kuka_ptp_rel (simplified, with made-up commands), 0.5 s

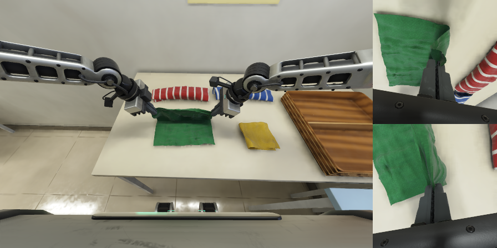R joints 97 45 -117 110 -97 45 -18, 450 -114 105, 22 34 -92, 98 -11 19, 2. L joints 105 46 -124 111 -88 41 -28, 447 133 117, 19 -34 -92, 98 4 19, 2. Torso joints 431. Base. Head 0 54. Camera 113 0 494, 58 0 -81, 0 -100 0

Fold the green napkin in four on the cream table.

R: PTP_REL {A1 -3.67, A2 3.85, A3 -1.87, A4 7.58, A5 -17.28, A6 -4.13, A7 13.09}
R: GRIP(0.0)
L: PTP_REL {A1 -5.83, A2 6.20, A3 0.89, A4 8.76, A5 -19.00, A6 -3.45, A7 12.77}
L: GRIP(0.7)
SET_torso({t1 -0.9})
